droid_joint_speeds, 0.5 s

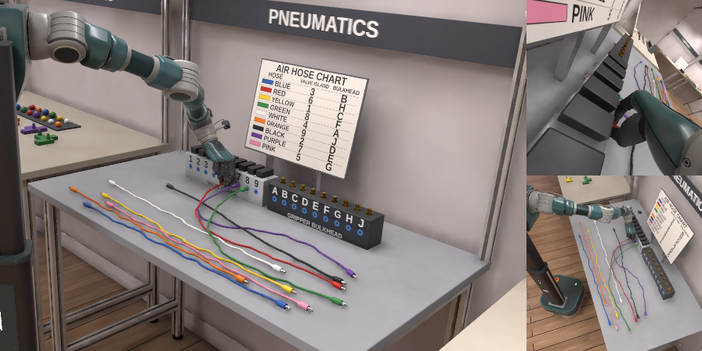R joints 44 62 -74 49 62 -89 142, 342 -628 49, -8 -4 -100, -86 -51 9, 6, tips 14 36 124, 21 57 125, 9 57 125, -10 40 60, -21 39 54. Torso joints 893. Base. Camera -1469 -253 714, 91 -25 -32, -25 -97 6

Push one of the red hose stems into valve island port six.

[0.07, -0.13, 0.02, -0.29, -0.01, -0.01, -0.11, 1.00, 0.001, 0.004, -0.004, 0.000, -0.002, -0.001, 0.002, -0.002, -0.002, -0.001, 0.003, -0.005, -0.001, 0.003, -0.005, 0.000, 0.000, 0.000, -0.003]
